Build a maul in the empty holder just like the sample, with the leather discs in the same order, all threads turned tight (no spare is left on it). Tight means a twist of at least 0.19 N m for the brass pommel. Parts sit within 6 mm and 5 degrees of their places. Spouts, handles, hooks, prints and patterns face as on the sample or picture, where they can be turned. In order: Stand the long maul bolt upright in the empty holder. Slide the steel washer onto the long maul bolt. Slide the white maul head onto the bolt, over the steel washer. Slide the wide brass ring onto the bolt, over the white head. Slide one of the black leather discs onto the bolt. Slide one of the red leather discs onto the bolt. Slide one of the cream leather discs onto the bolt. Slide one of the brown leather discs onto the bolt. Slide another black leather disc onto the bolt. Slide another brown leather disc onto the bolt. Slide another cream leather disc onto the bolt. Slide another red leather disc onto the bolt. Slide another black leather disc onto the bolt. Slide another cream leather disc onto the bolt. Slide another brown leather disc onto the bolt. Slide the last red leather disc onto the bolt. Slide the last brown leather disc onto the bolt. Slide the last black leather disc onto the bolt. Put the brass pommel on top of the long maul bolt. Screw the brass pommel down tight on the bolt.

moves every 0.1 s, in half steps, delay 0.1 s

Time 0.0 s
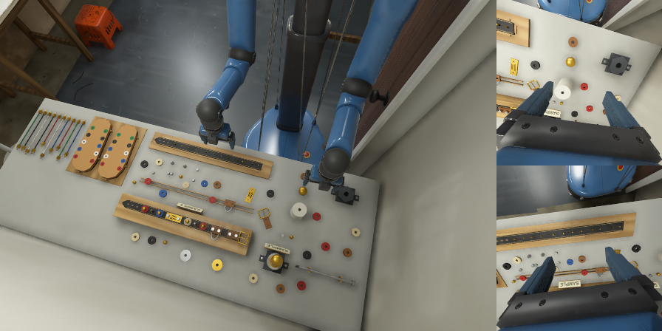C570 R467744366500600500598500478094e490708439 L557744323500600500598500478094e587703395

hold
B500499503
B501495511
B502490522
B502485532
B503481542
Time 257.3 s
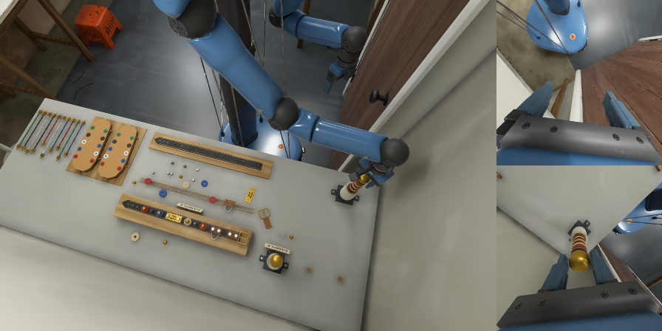C570 R594735325500600500434500575044e522685361 L582738425500600500581500559094e528701480

R500500500500416500500
R498500501500460500500
hold
hold
R500498500500500500480
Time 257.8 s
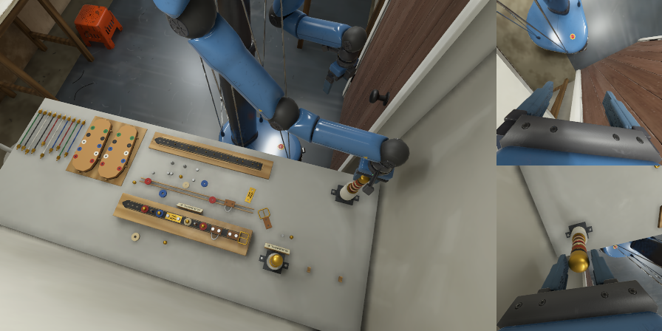C570 R593736325500600500406500534044e522684361 L582738425500600500581500559094e528701480

hold
hold
hold
hold
hold
R500500500500526500500
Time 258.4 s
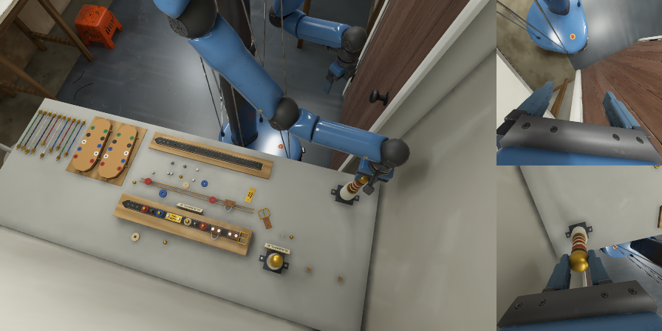C570 R593735325500600501406500534035e522684361 L582738425500600500581500559094e528701480

R500500500500570500500
R500500500500598500500
R500500500500608500500
R500500500500610500500
R500500500498610501500
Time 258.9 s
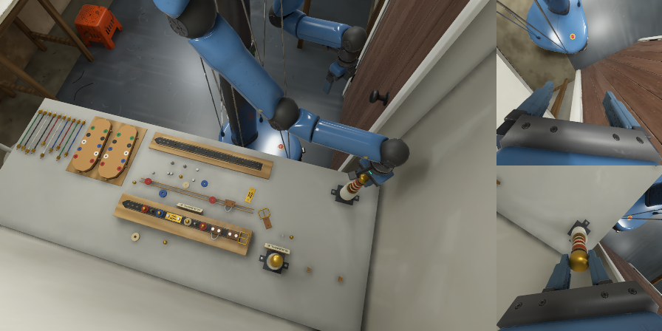C570 R593735325500600501456500590035e522684361 L582738425500600500581500559094e528701480

R500500500498610501500
R500500500500610500500
R500500500500610500500
R500500500498608501500
R500500500498592501500
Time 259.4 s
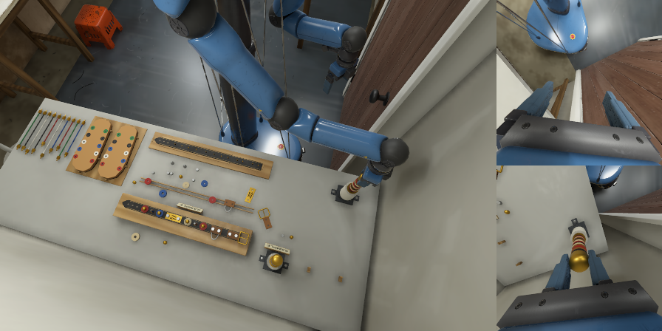C570 R594736326501600500555500584035e522685361 L582738425500600500581500559094e528701480

R499500498500564500500
R499500498500544500500
R500500500500538500500
R500500500499536503500
R498500501499536503500
